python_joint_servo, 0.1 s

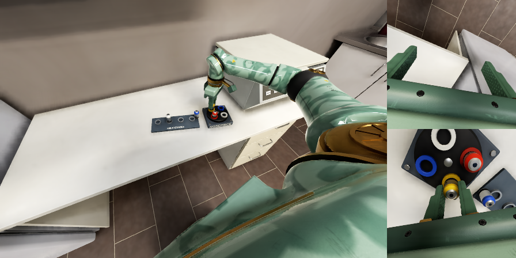R joints 75 60 -66 89 -139 110 145, 533 -396 823, 0 0 -100, -44 90 0, 23. L joints 8 118 6 118 144 -93 56, 402 405 1004, 0 0 -100, 0 100 0, 110. Torso joints 234. Base. Head -34 52. Camera 174 -42 1260, 51 -34 -79, -56 -83 0
right.servo_j([1.312, 1.045, -1.149, 1.558, -2.424, 1.913, 2.527])
right.gripper.move(0.023)
left.servo_j([0.148, 2.067, 0.102, 2.064, 2.508, -1.624, 0.975])
left.gripper.move(0.110)
torso.move(0.234)
base.move(0.000, 0.000, 0.000)
head.move(-0.592, 0.909)

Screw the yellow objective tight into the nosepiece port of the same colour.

right.servo_j([1.285, 1.041, -1.117, 1.567, -2.450, 1.926, 2.717])
right.gripper.move(0.018)
